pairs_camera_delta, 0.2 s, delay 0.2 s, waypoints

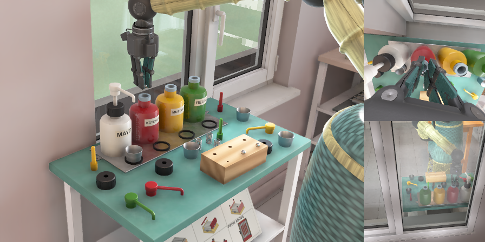R -120 -124 1427, -5 89 46, 83 -22 51, 12. Camera 751, 5 -89 -46

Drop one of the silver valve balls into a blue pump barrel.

position x=+0 y=+14 z=+7 rotation rx=+0.0 ry=-0.1 rz=-0.1 grip=-3
